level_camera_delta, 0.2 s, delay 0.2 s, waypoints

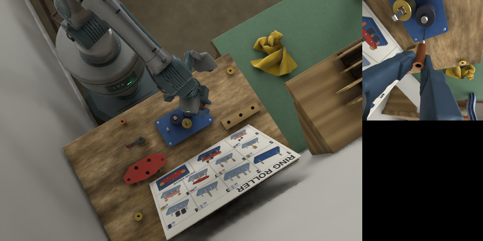R 78 894 215, 40 91 -7, 16 1 99, 16. Camera 1033, 0 98 18, 100 0 0

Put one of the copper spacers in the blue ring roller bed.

R499509501500500500492
